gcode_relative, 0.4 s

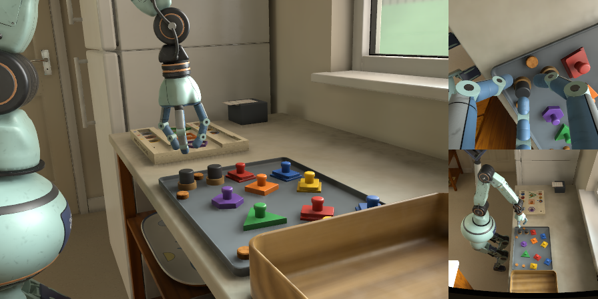R 307 -54 90, 5 0 -100, 61 -79 3, 33, tips 0 -25 146, 21 12 146, -22 13 146. Base. Camera 43 -945 321, 36 90 -26, 92 -38 -5

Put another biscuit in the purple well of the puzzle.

G91 G1 X-28.5 Y-75.0 Z-15.8 A0.7 B2.3 C-8.1 S33.2
